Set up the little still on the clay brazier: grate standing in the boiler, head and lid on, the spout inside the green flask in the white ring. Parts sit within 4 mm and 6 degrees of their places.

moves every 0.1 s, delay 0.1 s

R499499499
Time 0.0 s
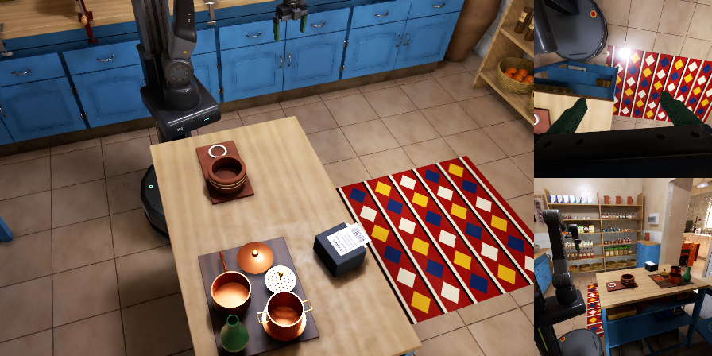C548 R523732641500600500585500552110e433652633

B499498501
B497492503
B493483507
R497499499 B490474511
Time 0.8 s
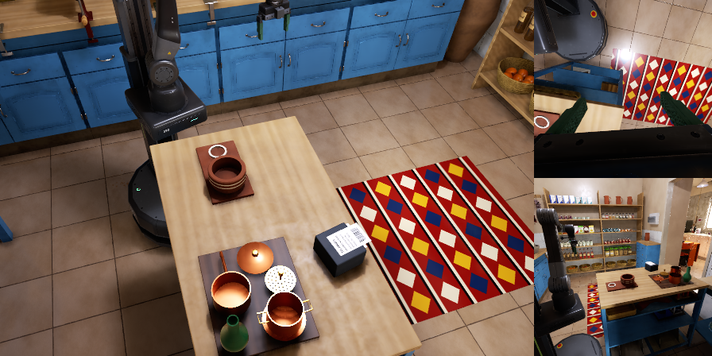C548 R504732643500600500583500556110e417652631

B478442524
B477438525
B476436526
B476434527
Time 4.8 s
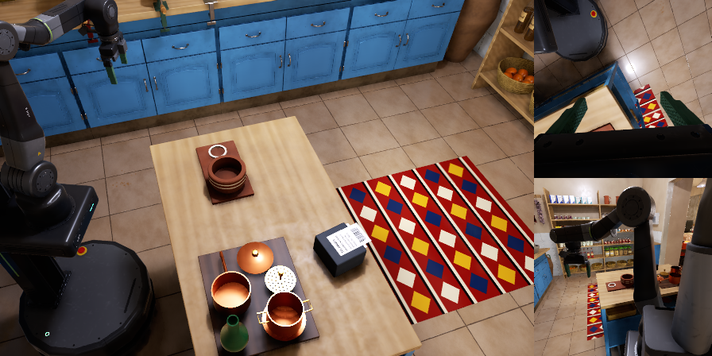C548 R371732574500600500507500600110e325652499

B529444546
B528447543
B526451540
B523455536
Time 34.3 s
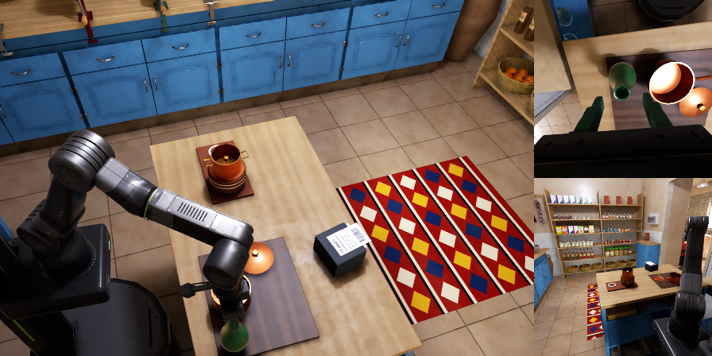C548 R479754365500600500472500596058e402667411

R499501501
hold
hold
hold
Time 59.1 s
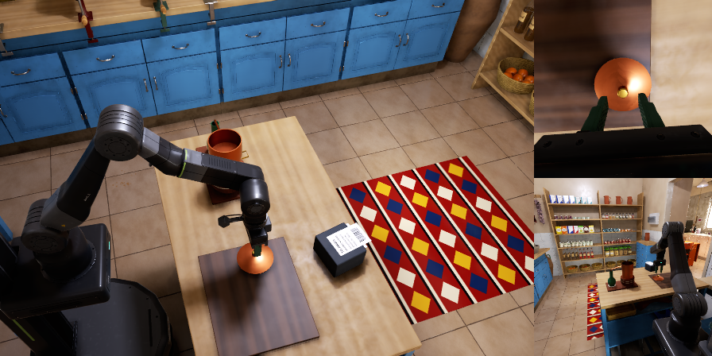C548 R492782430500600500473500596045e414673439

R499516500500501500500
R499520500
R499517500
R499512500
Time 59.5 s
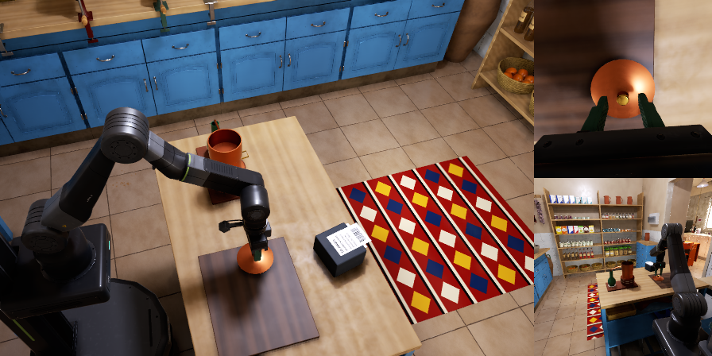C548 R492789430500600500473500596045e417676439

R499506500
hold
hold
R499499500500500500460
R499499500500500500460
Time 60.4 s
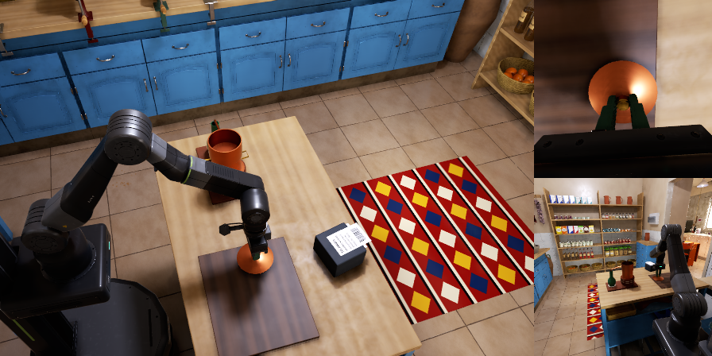C548 R492791430500600500473500596019e418677439

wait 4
R499493500
R499485501
R498472503
R497461506
R496453511
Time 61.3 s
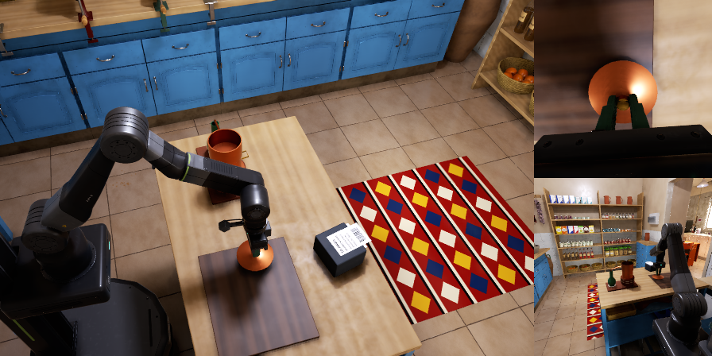C548 R492785431500600500473500596019e416675439

R494450516
R492451523
R490454528
R489458533500499500500
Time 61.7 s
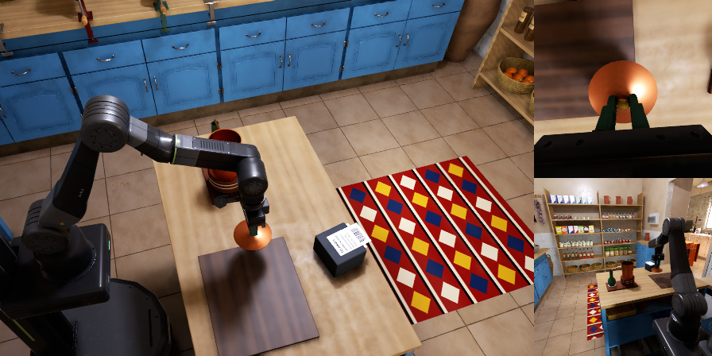C548 R490765437500600500473500596019e406668441

R488462536
R486466540
R485469543500499500500
R485472545
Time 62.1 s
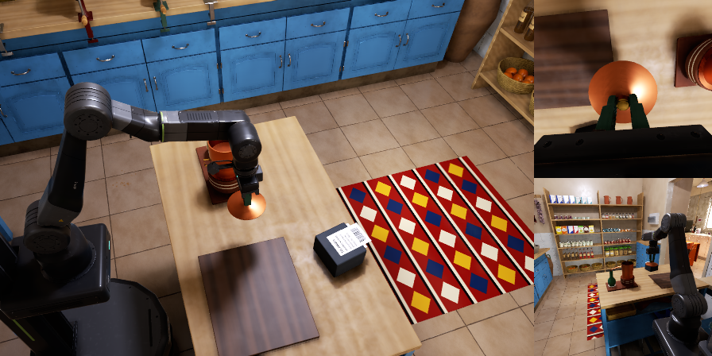C548 R486750450500600499473501596019e397663445

R484475546
R484477546501499500500
R484478546
R484479547
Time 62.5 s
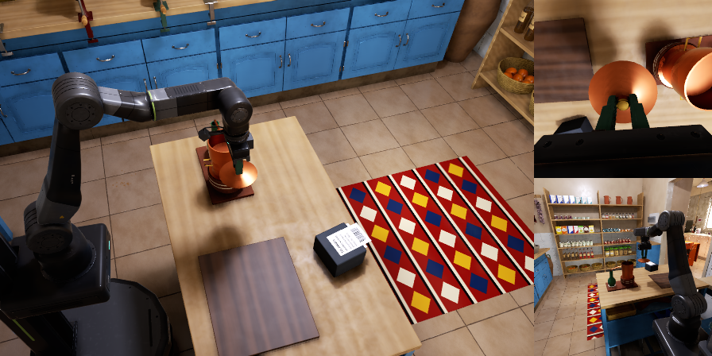C548 R479739470501600499472501596019e390660451

R484481548500499500500
R483485549
R483491548
R485503542
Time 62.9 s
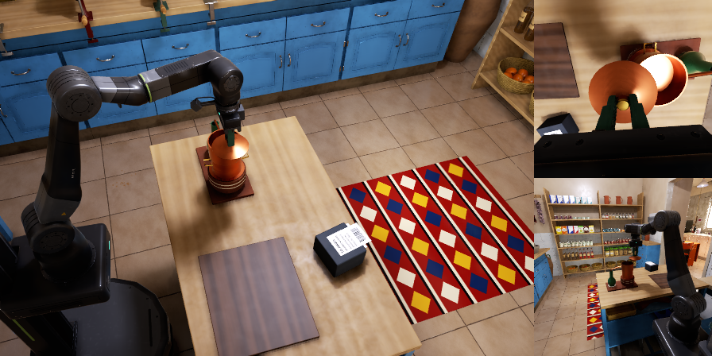C548 R472730493501600499470501595019e387661458

R488513533
R493516519
R497513507
R498507500
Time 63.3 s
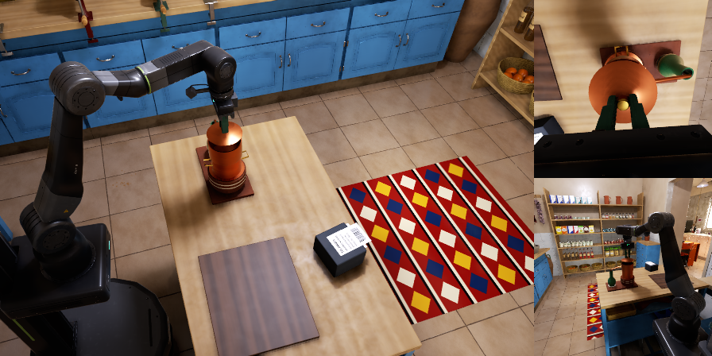C548 R467734508500600499470501595019e386662464

R499502499
hold
hold
hold
R499499498
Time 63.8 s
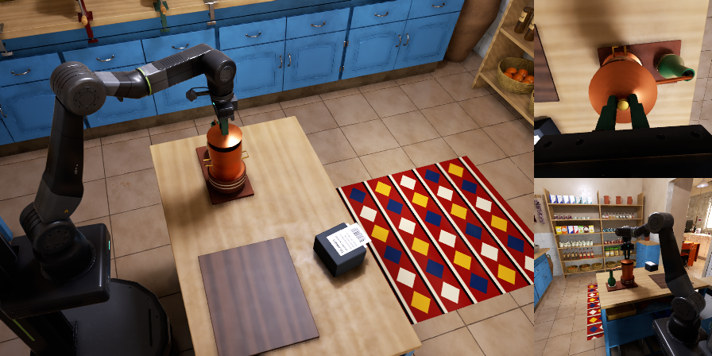C548 R467736509500600500470501595019e387663464

R499499497
hold
hold
hold
R499503498
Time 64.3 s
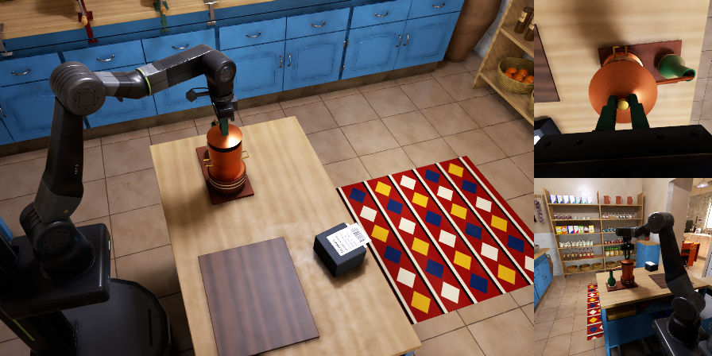C548 R467736508500600500470501595019e387663464

R499508498501500501500
R499510499
R499509499
R499505499
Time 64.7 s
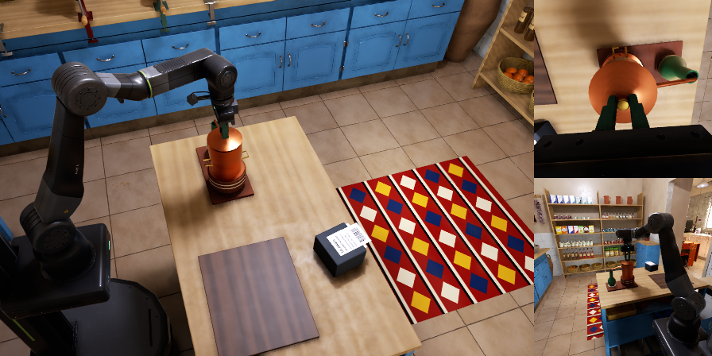C548 R467740508499600500470500595019e387663464

hold
hold
R499500499500500500521
hold
hold
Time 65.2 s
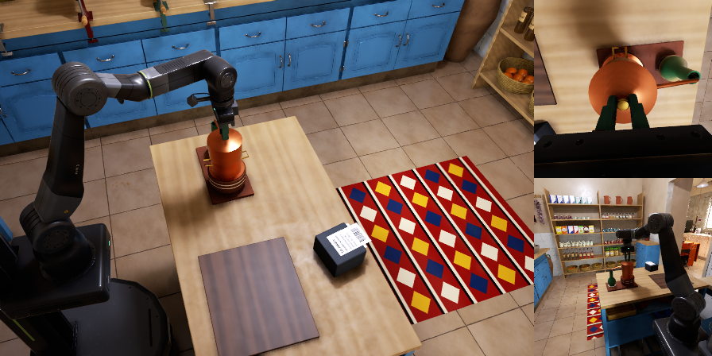C548 R467741508500600500470500595019e387663465

hold
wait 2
R499496499
R499491499
R498481498
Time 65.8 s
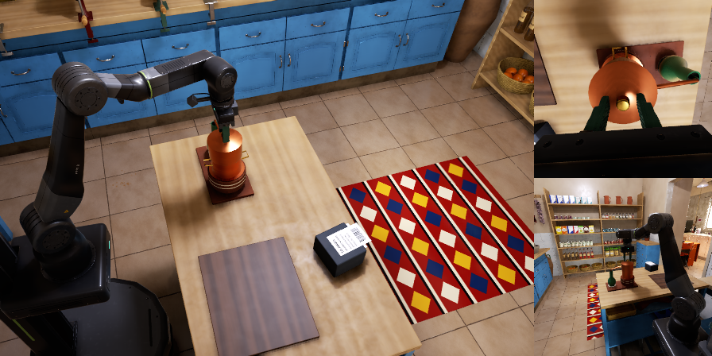C548 R467741508499600500470500595040e387663465

R497469498
R489462496500500500535
R476463492
R466470489500500500540
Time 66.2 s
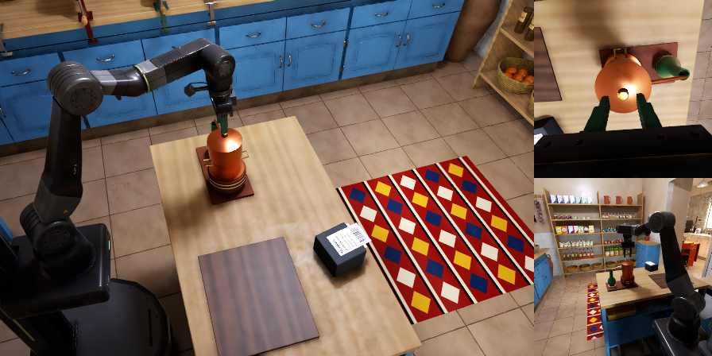C548 R465729507499600500470500595040e384661463

R462481487
R468490489
R478495493
R488497496
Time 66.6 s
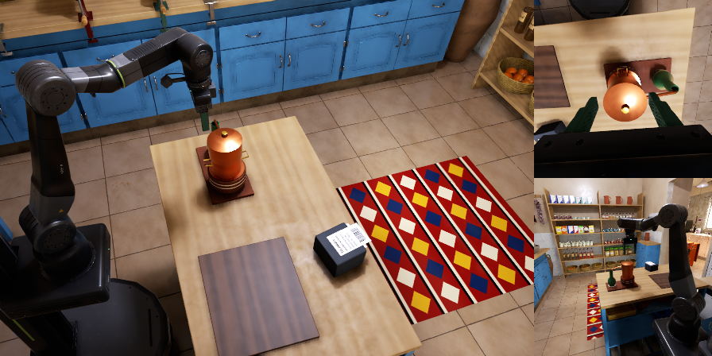C548 R451720503500600500470500595080e372655454

R495499497
hold
hold
hold
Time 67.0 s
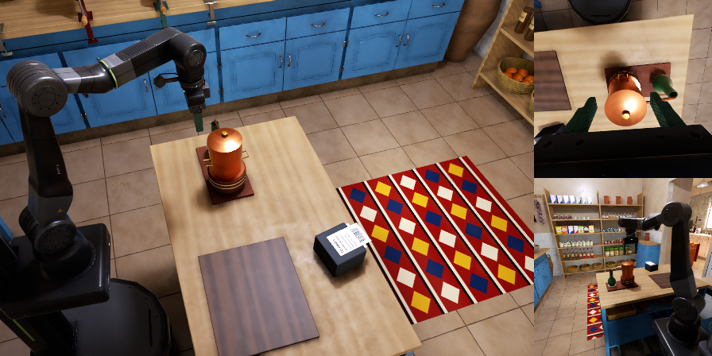C548 R448720502500600500470500595080e370654453

hold
hold
hold
hold
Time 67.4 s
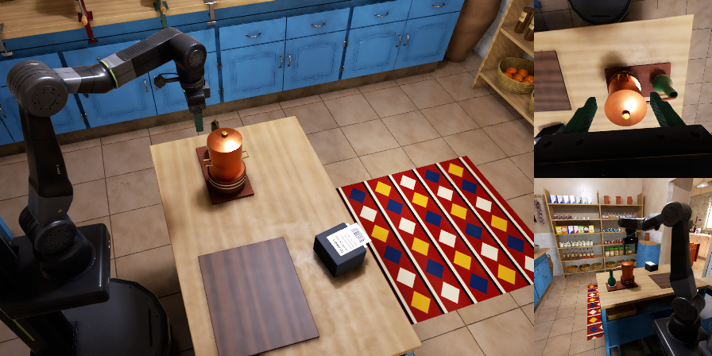C548 R448720502499600500470500595080e370654453

hold
hold
hold
hold
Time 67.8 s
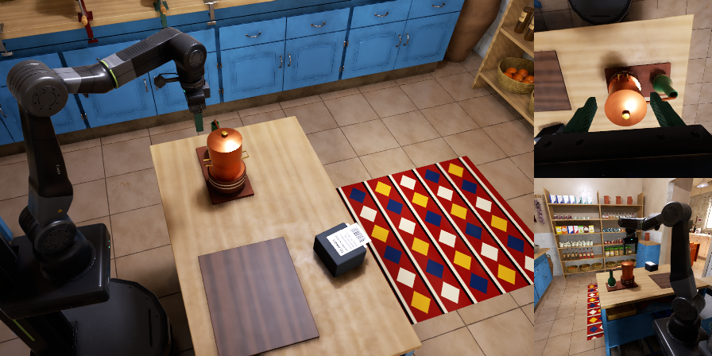C548 R448720502499600500470500595080e370654453

done
